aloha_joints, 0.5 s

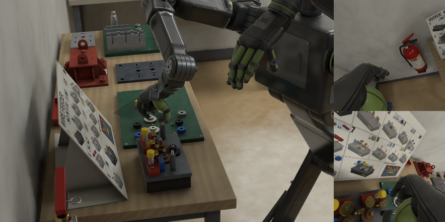R joints 112 19 -116 100 -90 102 -42, 456 -147 1014, -14 -6 -99, 41 -91 0, 19, tips 17 23 106, 17 70 108, 6 44 74, -10 40 66, -22 39 59. L joints 128 54 -80 113 95 -100 60, 403 212 1278, 0 0 -100, -100 0 0, 96, tips 15 12 123, 21 -106 124, 4 -106 125, -13 -107 122, -28 -104 102. Torso joints 448. Base. Camera 1109 1028 1766, -45 -76 -47, -85 53 -4
[2.235, 0.939, -1.389, 1.971, 1.658, -1.749, 1.042, 1.00, 0.015, 0.012, 0.123, 0.021, -0.106, 0.124, 0.004, -0.106, 0.125, -0.013, -0.107, 0.122, -0.028, -0.104, 0.102, 1.948, 0.328, -2.030, 1.752, -1.567, 1.786, -0.735, 0.20, 0.017, 0.023, 0.106, 0.017, 0.070, 0.108, 0.006, 0.044, 0.074, -0.010, 0.040, 0.066, -0.022, 0.039, 0.059, 0.448, 0.000, 0.000, 0.000]

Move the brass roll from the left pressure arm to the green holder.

[2.236, 0.938, -1.389, 1.971, 1.659, -1.749, 1.044, 1.00, 0.015, 0.012, 0.123, 0.021, -0.106, 0.124, 0.004, -0.106, 0.125, -0.013, -0.107, 0.122, -0.028, -0.104, 0.102, 1.850, 0.172, -2.036, 1.563, -1.661, 1.712, -0.847, 0.20, 0.017, 0.023, 0.106, 0.017, 0.070, 0.107, 0.006, 0.044, 0.074, -0.010, 0.040, 0.066, -0.022, 0.039, 0.059, 0.448, 0.000, 0.000, 0.000]
